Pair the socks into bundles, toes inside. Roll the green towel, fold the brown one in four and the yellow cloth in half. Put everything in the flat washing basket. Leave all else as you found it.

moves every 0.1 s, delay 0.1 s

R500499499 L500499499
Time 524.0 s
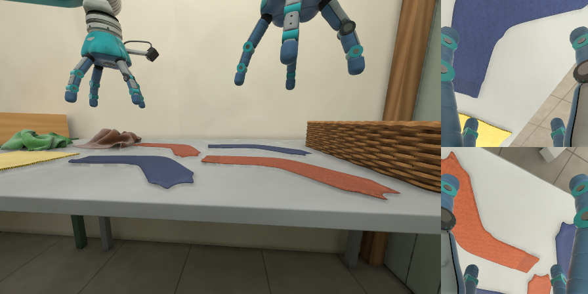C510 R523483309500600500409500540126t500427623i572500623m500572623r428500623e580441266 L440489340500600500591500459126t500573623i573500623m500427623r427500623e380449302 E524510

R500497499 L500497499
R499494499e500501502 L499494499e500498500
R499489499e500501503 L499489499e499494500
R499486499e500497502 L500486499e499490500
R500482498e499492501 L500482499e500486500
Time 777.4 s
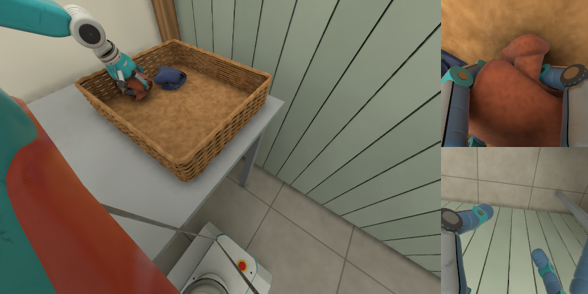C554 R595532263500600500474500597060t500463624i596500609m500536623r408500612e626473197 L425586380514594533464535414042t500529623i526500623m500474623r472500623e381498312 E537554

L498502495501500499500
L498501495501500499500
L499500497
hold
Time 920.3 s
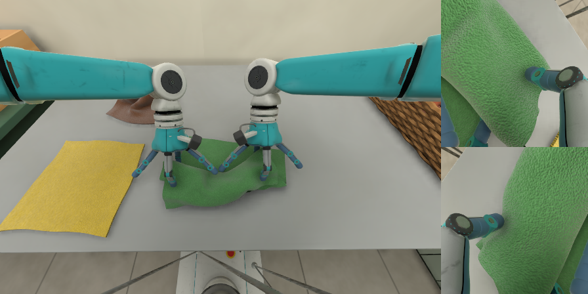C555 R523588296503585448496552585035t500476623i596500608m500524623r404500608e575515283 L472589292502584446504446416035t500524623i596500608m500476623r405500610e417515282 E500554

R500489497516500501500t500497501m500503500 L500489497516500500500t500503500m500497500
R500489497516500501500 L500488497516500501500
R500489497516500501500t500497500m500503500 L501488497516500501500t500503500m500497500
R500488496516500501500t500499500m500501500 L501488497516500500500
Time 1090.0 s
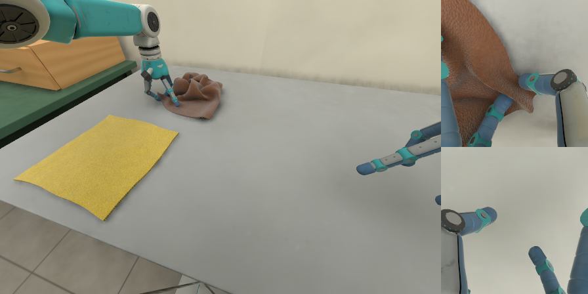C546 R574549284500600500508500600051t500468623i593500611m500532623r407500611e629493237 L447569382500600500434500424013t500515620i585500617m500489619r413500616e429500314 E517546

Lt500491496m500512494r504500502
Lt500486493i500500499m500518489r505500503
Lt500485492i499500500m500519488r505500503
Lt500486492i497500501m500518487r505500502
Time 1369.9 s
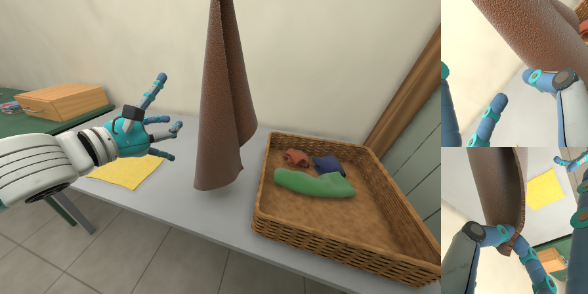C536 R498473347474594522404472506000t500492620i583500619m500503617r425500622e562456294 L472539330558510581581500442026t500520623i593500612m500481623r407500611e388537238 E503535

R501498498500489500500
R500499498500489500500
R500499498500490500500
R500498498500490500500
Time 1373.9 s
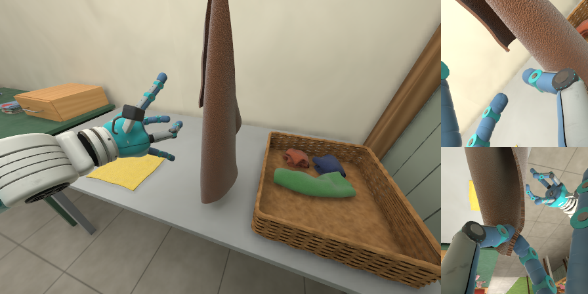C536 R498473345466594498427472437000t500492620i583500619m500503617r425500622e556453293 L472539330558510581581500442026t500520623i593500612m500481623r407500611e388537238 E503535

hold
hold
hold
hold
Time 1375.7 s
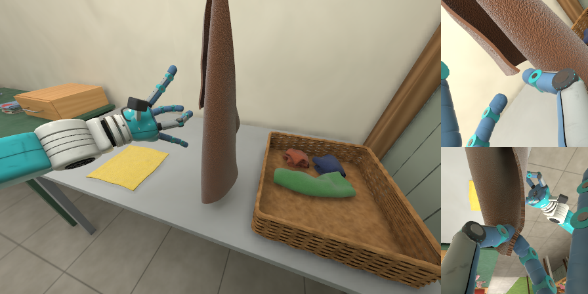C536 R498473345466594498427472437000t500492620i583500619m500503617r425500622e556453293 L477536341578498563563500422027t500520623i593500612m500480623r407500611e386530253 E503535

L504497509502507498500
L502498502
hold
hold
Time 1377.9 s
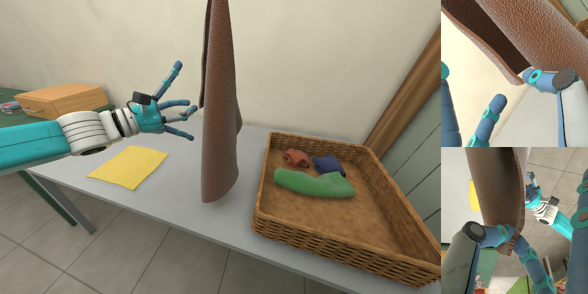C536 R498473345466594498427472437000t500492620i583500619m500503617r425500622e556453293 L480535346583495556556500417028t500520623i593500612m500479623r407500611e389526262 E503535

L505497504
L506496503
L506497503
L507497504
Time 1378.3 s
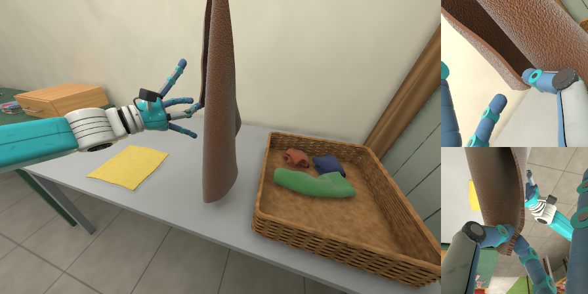C536 R498473345466594498427472437000t500492620i583500619m500503617r425500622e556453293 L482534348583495556556500417028t500520623i593500612m500479623r407500611e390526264 E503535

L507497504
L508498504
L508499503
hold
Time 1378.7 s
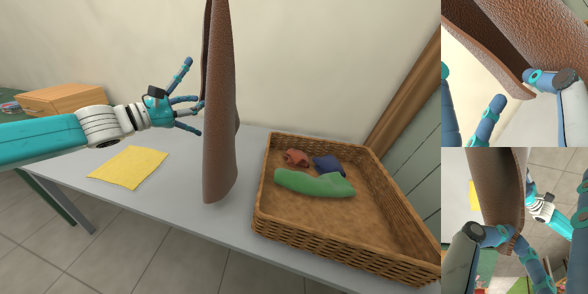C536 R498473345466594498427472437000t500492620i583500619m500503617r425500622e556453293 L486534350583494556556500417028t500520623i593500612m500479623r407500611e394526267 E503535

L501498500
hold
hold
hold
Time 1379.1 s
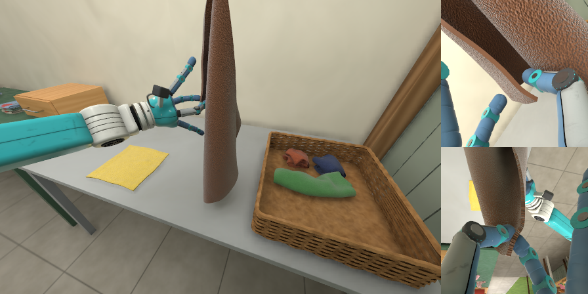C536 R498473345466594498427472437000t500492620i583500619m500503617r425500622e556453293 L486534351583495556556500417028t500520623i593500612m500479623r407500611e394526267 E503535

hold
hold
hold
hold
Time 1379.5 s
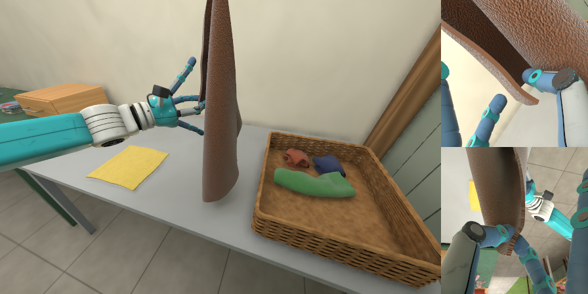C536 R498473345466594498427472437000t500492620i583500619m500503617r425500622e556453293 L486534351583495556556500417028t500520623i593500612m500479623r407500611e394526267 E503535

hold
hold
hold
hold
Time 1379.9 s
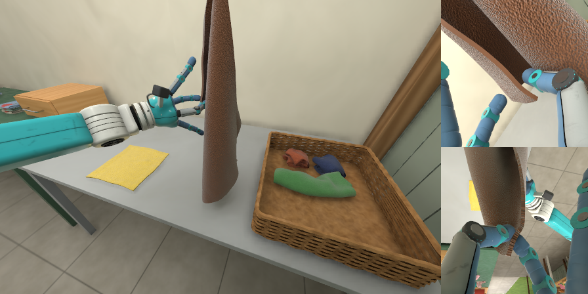C536 R498473345466594498427472437000t500492620i583500619m500503617r425500622e556453293 L486534351583495556556500417028t500520623i593500612m500479623r407500611e394526267 E503535

hold
hold
hold
hold
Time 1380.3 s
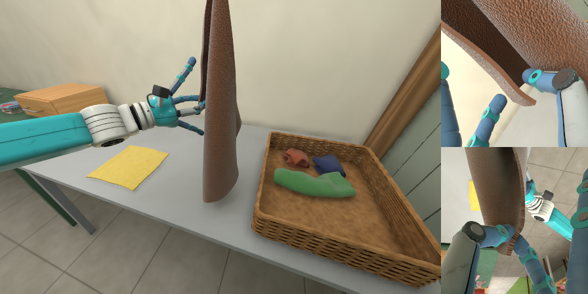C536 R498473345466594498427472437000t500492620i583500619m500503617r425500622e556453293 L486534351583495556556500417028t500520623i593500612m500479623r407500611e394526267 E503535

hold
hold
hold
hold
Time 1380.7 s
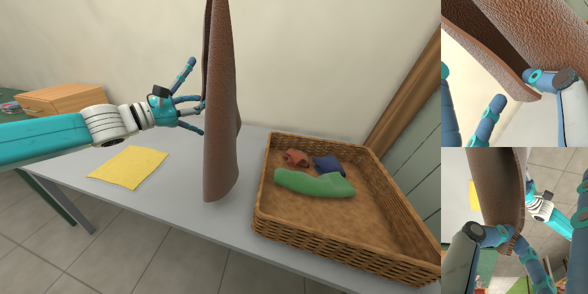C536 R498473345466594498427472437000t500492620i583500619m500503617r425500622e556453293 L486534351583495556556500417028t500520623i593500612m500479623r407500611e394526267 E503535

hold
hold
hold
hold
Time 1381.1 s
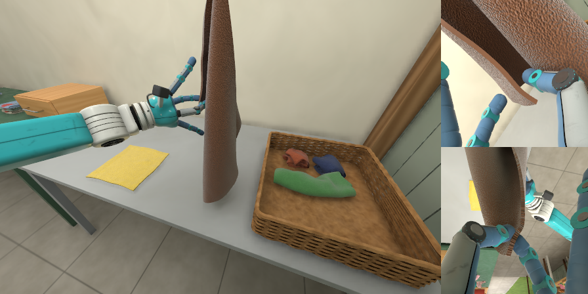C536 R498473345466594498427472437000t500492620i583500619m500503617r425500622e556453293 L486534351583495556556500417028t500520623i593500612m500479623r407500611e394526267 E503535

hold
hold
Lt500498500m500503500
L501498500t500496499i503500497m500506498r497500497
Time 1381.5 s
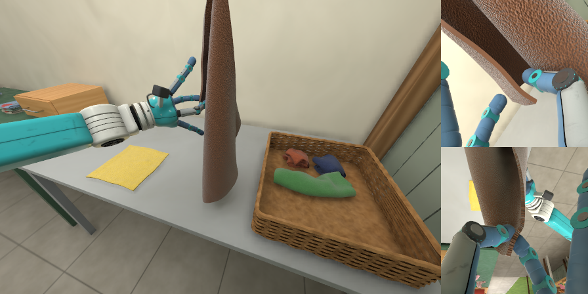C536 R498473345466594498427472437000t500492620i583500619m500503617r425500622e556453293 L486534351583495556556500417028t500520623i593500612m500479623r407500611e394526267 E503535

L501498501t500497500m500503500
Lt500495498m500507497
Lt500488494i501500499m500517491r499500499
Lt500497501i504500496m500503501r496500497
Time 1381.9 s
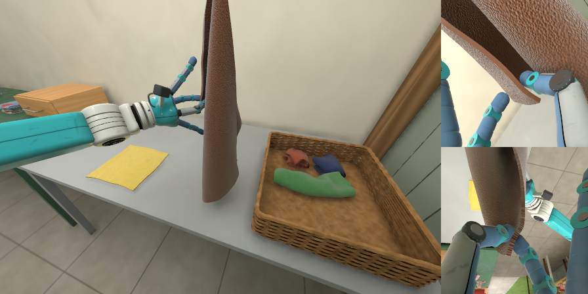C536 R498473345466594498427472437000t500492620i583500619m500503617r425500622e556453293 L486534351583495556556500417019t500516622i592500612m500484622r407500612e395526268 E503535

hold
L500499500t500501501i504500496m500500501
Lt500488493i501500499m500517490r500500499
Lt500500501i506500495m500499501r497500498
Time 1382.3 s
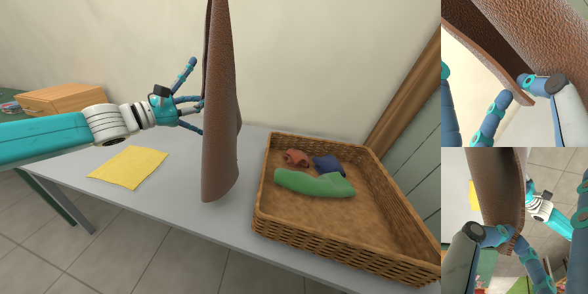C536 R498473345466594498427472437000t500492620i583500619m500503617r425500622e556453293 L486534351583495556556500417008t500511622i592500612m500490621r406500610e395526268 E503535

Lt500501503i505500496m500497504
Lt500496499i503500497m500507497r498500498
Lt500484490i499500501m500522485r501500501
Lt500477483i495500504m500531473r504500503
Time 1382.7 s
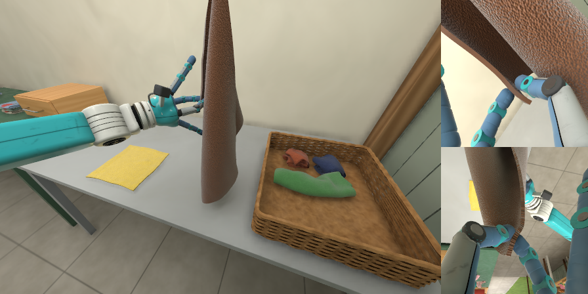C536 R498473345466594498427472437000t500492620i583500619m500503617r425500622e556453293 L486534351583495556556500417002t500508622i595500610m500493621r406500611e395526268 E503535

Li495500504m500529475r505500504
Lt500480485i495500504r505500504
Li495500504r506500504
Li494500504r504500503
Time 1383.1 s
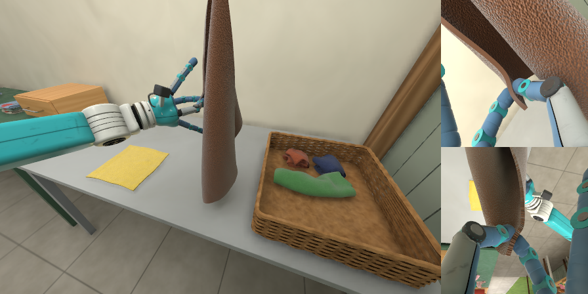C536 R498473345466594498427472437000t500492620i583500619m500503617r425500622e556453293 L486534351583495556556500417000t500506621i590500614m500493621r412500615e395526268 E503535

hold
Lr503500502
Li496500503m500528476r501500501
Li495500503
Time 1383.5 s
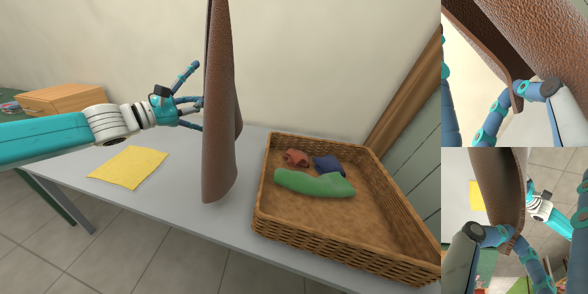C536 R498473345466594498427472437000t500492620i583500619m500503617r425500622e556453293 L487534351583495556556500417000t500505620i584500618m500494620r415500617e395526268 E503535

Lt500482487i496500502
Li500500499
Li499500500
Li497500501
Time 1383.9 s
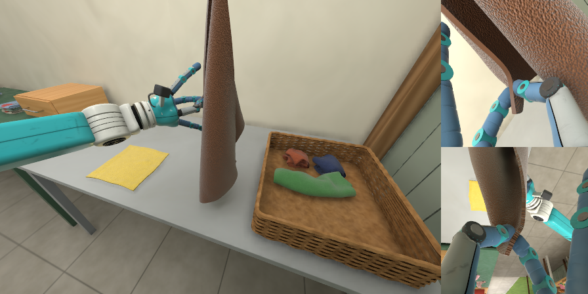C536 R498473345466594498427472437000t500492620i583500619m500503617r425500622e556453293 L487534351583495556556500417000t500505620i580500620m500494620r416500618e395526268 E503535

Li495500502
hold
hold
Li499500501
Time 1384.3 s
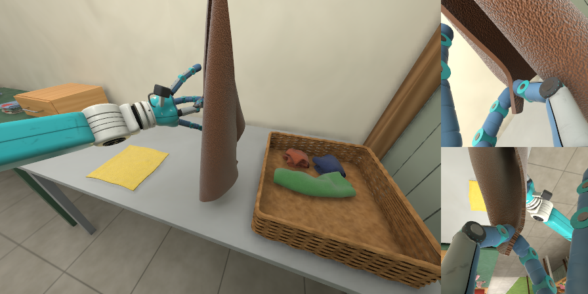C536 R498473345466594498427472437000t500492620i583500619m500503617r425500622e556453293 L486534351583495556556500417000t500505620i576500621m500494620r416500618e395526268 E503535

hold
hold
hold
R501498498501498500500 L491494498499496503500
R502498497502496500500 L482491498499491507500
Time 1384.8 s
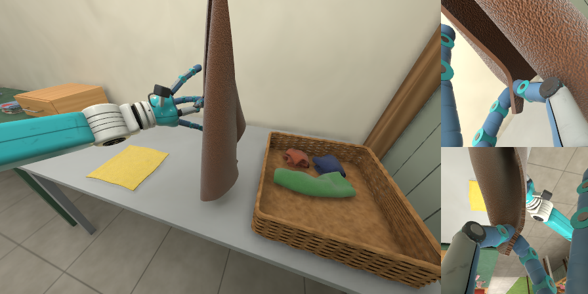C536 R498473345466594498428472437000t500492620i583500619m500503617r425500622e556453293 L486534351582495557557500418000t500505620i576500622m500494620r416500618e393525267 E503535

R502498496503495500500 L478490498499490508500
R501499495504495499500 L479490497500490508500
R501499496504495499500 L479490497500490508500
R501499495503495500500 L479489497499490508500e483488495
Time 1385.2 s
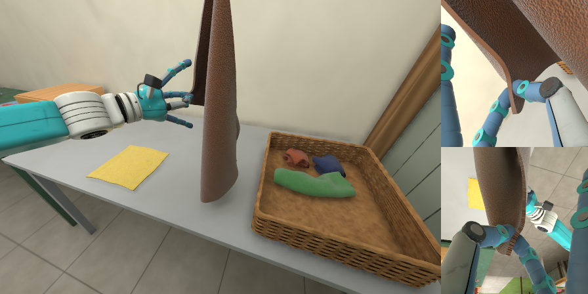C536 R499473344467594500432476430000t500492620i583500619m500503617r425500622e559455294 L477530351573505568568507427000t500505620i576500622m500494620r416500618e385522264 E503535

R501499495503496500500 L479487497499489507500e483486497
R501499495503496499500 L480487496499491508500e484484499
R500499494503495499500 L481487496499497510500e479470506
R500500494504494500500 L480485496498502511500
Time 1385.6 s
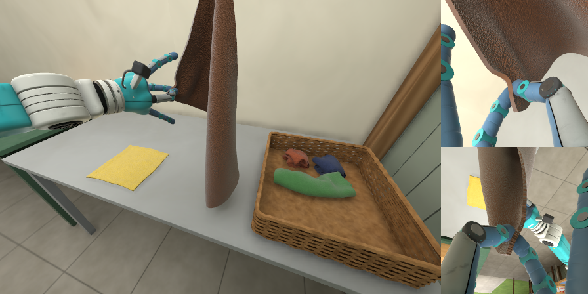C536 R499474342468595502437480425000t500492620i583500619m500503617r425500622e561456294 L468526350562515577576514437000t500505620i576500622m500494620r416500618e377513264 E503535

R499501493504493500500 L479484496496504512500
R499502492504493499500 L479483495496505512500
R499502492504494499500 L479482494496506512500t500482486
R499502491504494499500e509504500 L479482492496506512500
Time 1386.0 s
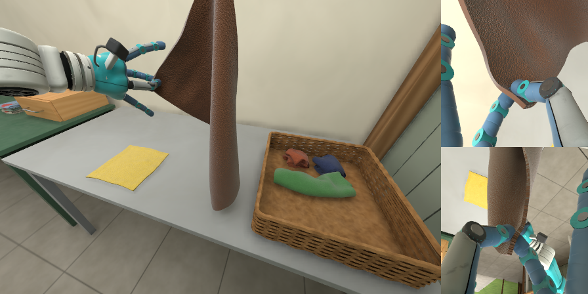C536 R499475339468595504444485418000t500492620i583500619m500503617r425500622e564459295 L459520348562530572568524431000t500505620i576500622m500494620r416500618e367488268 E503535

R499503491504494499500e509505500 L479481493496506513500
R499504490504494499500e507505501 L481481492496506513500
R498504490504494500500 L482480492496505512500
R498503490504494500500 L483480491496505512500
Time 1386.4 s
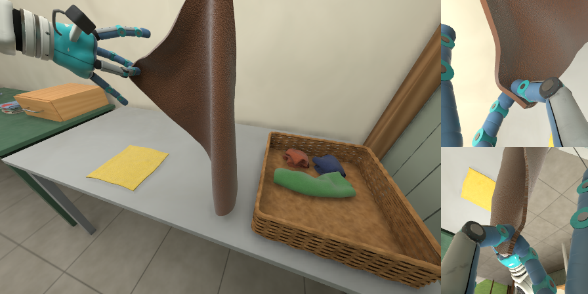C536 R498477336469595507451490413000t500491621i583500619m500503617r425500622e567460295 L451514345562544566558531425000t500505620i576500622m500494620r416500618e365468267 E503535

R498503491504494499500 L485481492496505512500
R498503492504494499500 L487483492496505511500e512449495
R498503492504494500500 L489484492497505511500e515454495
R499503493504495500500 L489485493497504511500e516458495
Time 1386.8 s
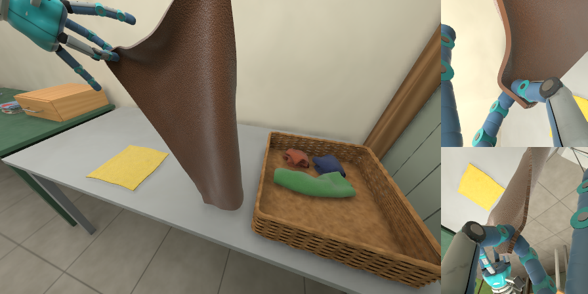C536 R497479333469594510460497408000t500492620i583500619m500503617r425500622e570464295 L444507342557559558546536419000t500505620i576500622m500494620r416500618e369439264 E503535

R499503493504495499500 L490485493497504512500e512469493
R498504492504494499500 L491484491496505513500
R496506491504493499500 L491483489495506514500
R496506491505492499500 L490482489495507514500e494501492
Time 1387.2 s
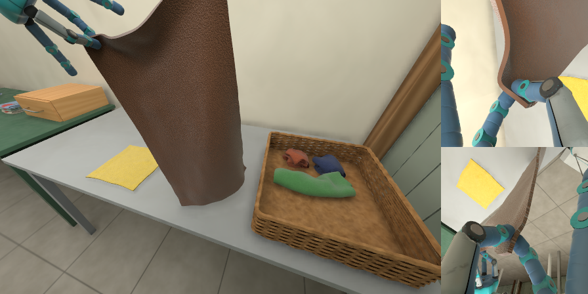C536 R497482330469594513468503405000t500492620i583500619m500503617r425500622e571466295 L439501338549571551533539414000t500505620i576500622m500495620r416500618e371431260 E503535

R496506490505492499500 L491481489495507515500e497499494
R497507490505493499500 L492481489495506515500e501494496
R497507490505493499500 L493480488495506515500e505489497
R496507490505492499500 L493481488495506515500e506487498
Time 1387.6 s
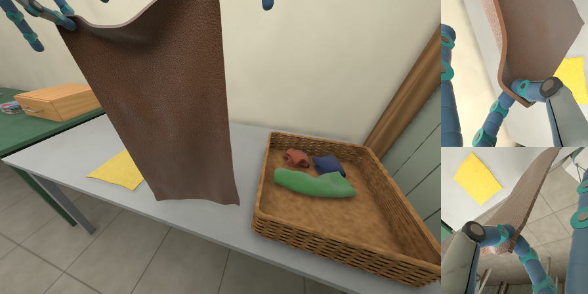C536 R495485327469594516477509403000t500492620i583500619m500503617r425500622e572468295 L436495334538582542518538409000t500506620i576500622m500495620r416500618e371430259 E503535

R495507490505492499500 L494482488496506514500e507488499
R497504493 L496487492497504509500
hold
R500499499
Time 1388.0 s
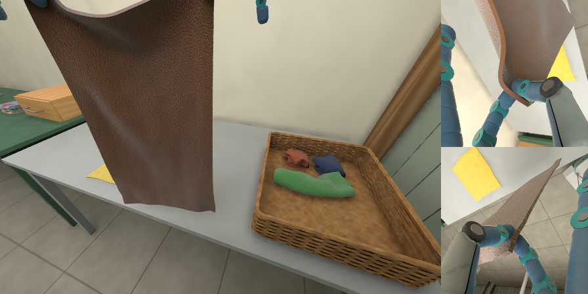C536 R494488323468593519487516402000t500492620i583500619m500503617r425500622e573470295 L433488330525591534503534406000t500506620i576500622m500495620r416500618e373426258 E503535

hold
hold
hold
hold
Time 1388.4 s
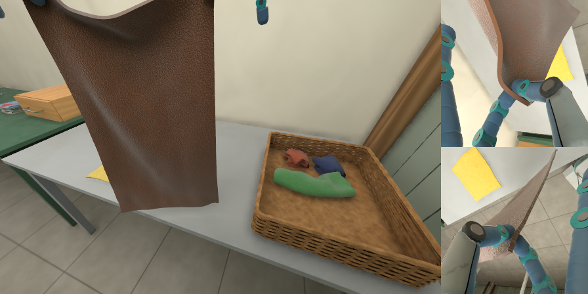C536 R494488324468593519487516402000t500492620i583500619m500503617r425500622e574470295 L433488330525591534503534406000t500506620i576500622m500495620r416500618e373426258 E503535

hold
hold
hold
hold
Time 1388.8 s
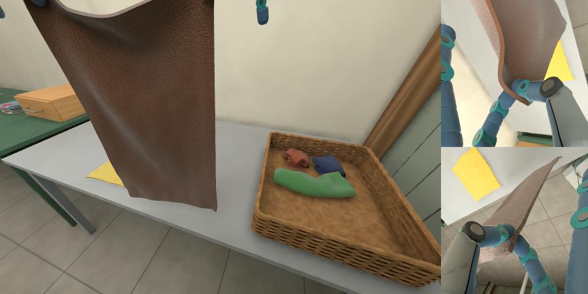C536 R494488324468593519487515402000t500492620i583500619m500503617r425500622e574470295 L433488330525591534503534406000t500506620i576500622m500495620r416500618e373426258 E503535

hold
hold
hold
hold
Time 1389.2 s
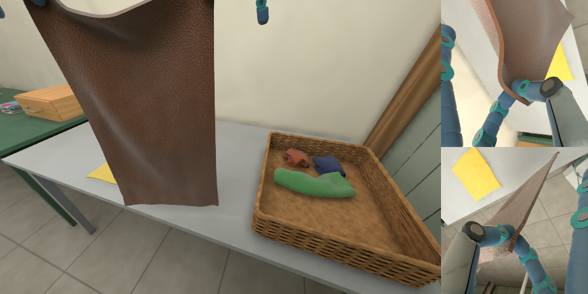C536 R494488324468593519487515402000t500492620i583500619m500503617r425500622e574470295 L433488330525591534503534406000t500506620i576500622m500495620r416500618e373426258 E503535

hold
hold
hold
hold
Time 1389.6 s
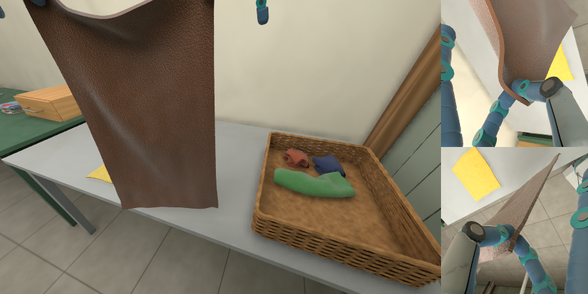C536 R494488324468593519487515402000t500492620i583500619m500503617r425500622e573470295 L433488330525591534503534406000t500506620i576500622m500495620r416500618e373426258 E503535

hold
hold
hold
hold
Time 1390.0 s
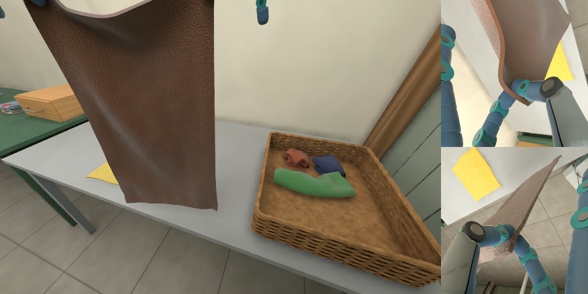C536 R494488324468593519487515402000t500492620i583500619m500503617r425500622e573470295 L433488330525591534503534406000t500506620i576500622m500495620r416500618e373426258 E503535

hold
hold
hold
hold
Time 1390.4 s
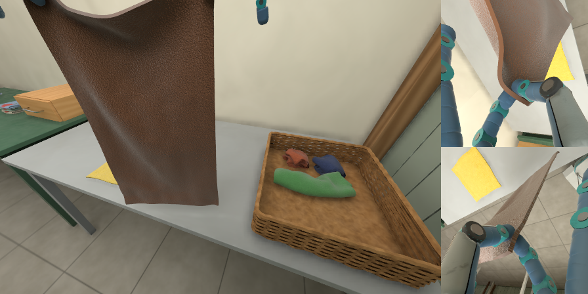C536 R494488324468593519487515402000t500492620i583500619m500503617r425500622e573470295 L433488330525591534503534406000t500506620i576500622m500495620r416500618e373426258 E503535

hold
hold
hold
hold
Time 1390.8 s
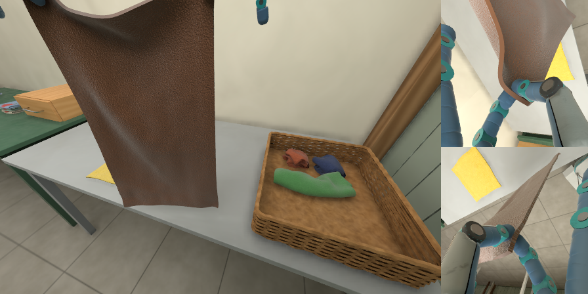C536 R494488324468593519487515402000t500492620i583500619m500503617r425500622e573470295 L433488330525591534503534406000t500506620i576500622m500495620r416500618e373426258 E503535

hold
hold
hold
hold
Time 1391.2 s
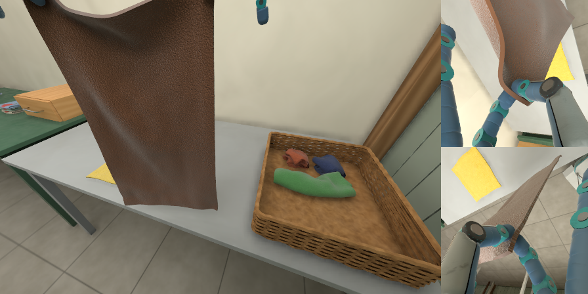C536 R494488324468593519487515402000t500492620i583500619m500503617r425500622e573470295 L433488330525591534503534406000t500506620i576500622m500495620r416500618e373426258 E503535

hold
hold
hold
hold
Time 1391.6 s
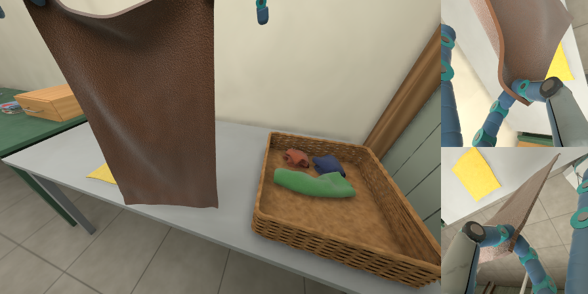C536 R494488324468593519487515402000t500492620i583500619m500503617r425500622e573470295 L433488330525591534503534406000t500506620i576500622m500495620r416500618e373426258 E503535

hold
hold
hold
hold
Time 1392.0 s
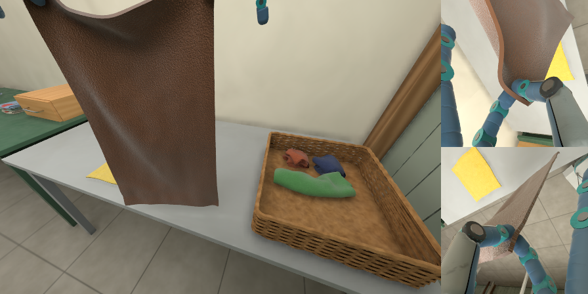C536 R494488324468593519487515402000t500492620i583500619m500503617r425500622e573470295 L433488330525591534503534406000t500506620i576500622m500495620r416500618e373426258 E503535

R500499499 L500499498
R500504499e500506500 L501504499e493520504
R500512499e500515500 L501512499e487542507
R499520500e500522500 L499521499e486553508
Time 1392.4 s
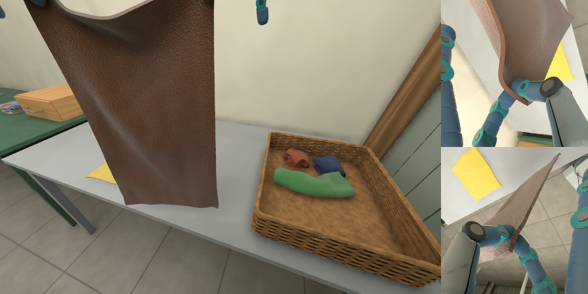C536 R494488324468593519487516402000t500492620i583500619m500503617r425500622e573472295 L433488330525591534503534406000t500506620i576500622m500495620r416500618e370433260 E503535

R499522500e501524500 L499523500e489552508
R500522499e501523500 L500522499e492549507
R501518498e500521500 L501517498e494546506
R500510498e500514500 L501510498e496538507
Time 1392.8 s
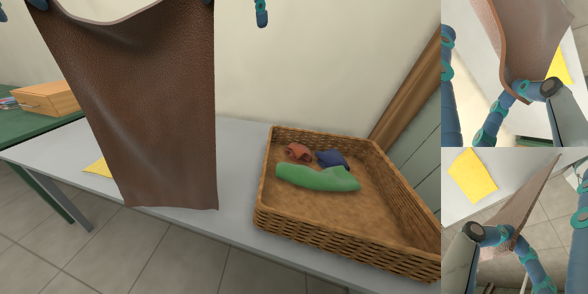C536 R494489324468593519487515402000t500492620i583500619m500503617r425500622e574471295 L433489330525591534503534406000t500506620i576500622m500495620r416500618e367441262 E503535

Le497525506
R500498499
L500498499
hold
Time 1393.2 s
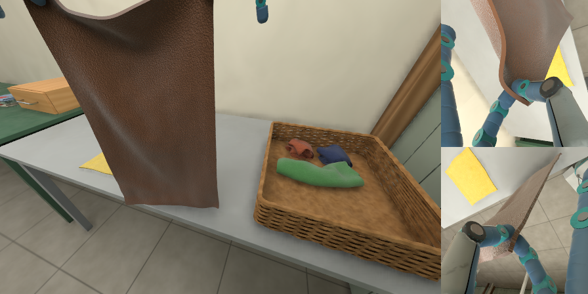C536 R493488324468593519487516402000t500492620i583500619m500503617r425500622e573470295 L433488330525591534503534406000t500506620i576500622m500495620r416500618e366448264 E503535

hold
hold
E503503
E516516
